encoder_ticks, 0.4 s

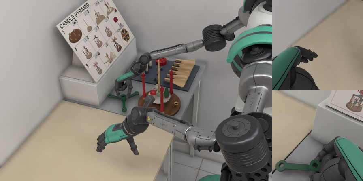R joints 39 12 -37 42 56 -35 -1, 602 -105 41, -5 38 -92, 99 13 -1, 12, tips 15 26 124, 15 63 125, 7 44 71, -10 40 63, -21 40 57. L joints 63 92 -86 122 49 -41 49, 406 359 226, -1 0 -100, -100 0 1, 96, tips 15 12 123, 21 -106 124, 4 -106 125, -13 -107 122, -28 -104 102. Torso joints 443. Base. Camera 45 1028 1075, 31 -72 -62, -93 -35 -6
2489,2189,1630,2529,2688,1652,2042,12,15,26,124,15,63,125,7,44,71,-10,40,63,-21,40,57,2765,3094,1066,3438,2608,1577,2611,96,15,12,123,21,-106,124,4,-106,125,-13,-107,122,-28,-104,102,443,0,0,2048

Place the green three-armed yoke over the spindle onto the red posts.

2446,2305,1618,2814,2600,1531,2246,0,16,40,120,17,50,121,7,44,67,-10,41,59,-21,40,53,2766,3095,1067,3439,2609,1576,2609,96,15,12,123,21,-106,124,4,-106,125,-13,-107,122,-28,-104,102,442,0,0,2048
